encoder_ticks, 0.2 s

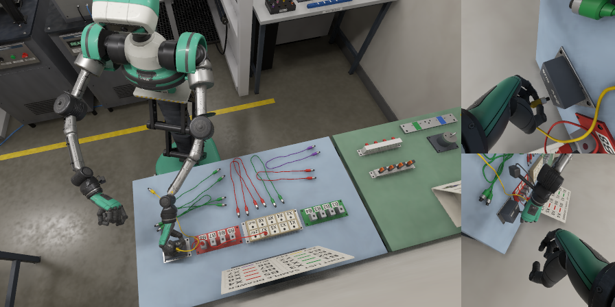R joints 70 16 -73 56 99 -24 -106, 704 33 1072, 85 16 -50, -17 98 1, 14, tips 17 26 106, 17 67 108, 6 43 74, -10 40 66, -21 39 59. L joints 64 20 -86 41 -3 -35 19, 732 281 932, 48 74 -46, -81 58 7, 3, tips 20 -33 107, 18 -58 107, 7 -45 62, -10 -43 56, -22 -41 51. Torso joints 381. Base. Camera 801 542 2021, -46 -12 -88, -20 98 -3
2841,2236,1215,2691,3179,1775,845,14,17,26,106,17,67,108,6,43,74,-10,40,66,-21,39,59,2772,2270,1075,2510,2014,1646,2266,3,20,-33,107,18,-58,107,7,-45,62,-10,-43,56,-22,-41,51,381,0,0,2048

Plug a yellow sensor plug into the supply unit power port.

2841,2236,1215,2691,3179,1775,845,14,17,26,106,17,67,108,6,43,74,-10,41,65,-21,39,59,2769,2274,1075,2520,2012,1640,2268,0,20,-38,104,20,-51,104,7,-45,63,-10,-43,56,-21,-42,51,381,0,0,2048
